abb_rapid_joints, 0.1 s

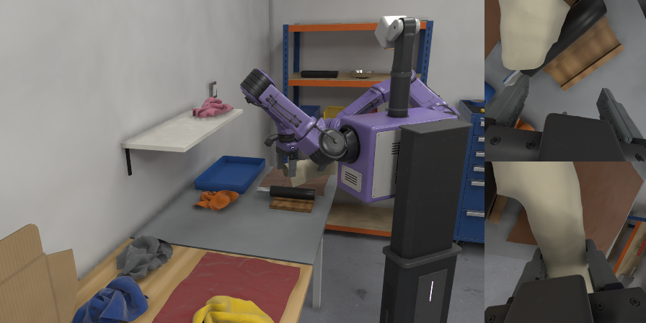R joints 120 9 59 109 -82 -71 33, 485 23 134, 50 1 -87, 87 0 50, 52. L joints 145 37 29 121 -41 -66 -21, 430 206 152, 0 0 -100, -100 -1 0, 94. Torso joints 735. Base. Camera -999 930 732, 89 -33 -32, -36 -93 -3
T_ROB_R: MoveAbsJ [120.0,8.7,58.5,109.3,-82.0,-70.6,33.0], vmax, fine, tool0;
T_ROB_R: g_MoveTo 52.0;
T_ROB_L: MoveAbsJ [145.5,37.3,29.1,120.9,-40.8,-66.3,-20.7], vmax, fine, tool0;
T_ROB_L: g_MoveTo 93.8;
Set_torso [735.2];
Set_base [0.0,0.0,0.0];

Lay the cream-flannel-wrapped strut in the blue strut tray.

T_ROB_R: MoveAbsJ [120.4,8.8,58.7,109.6,-81.9,-70.9,33.4], vmax, fine, tool0;
T_ROB_R: g_MoveTo 43.2;
T_ROB_L: MoveAbsJ [145.6,37.4,29.0,121.1,-40.9,-66.3,-20.6], vmax, fine, tool0;
Set_base [0.0,0.0,-1.4];
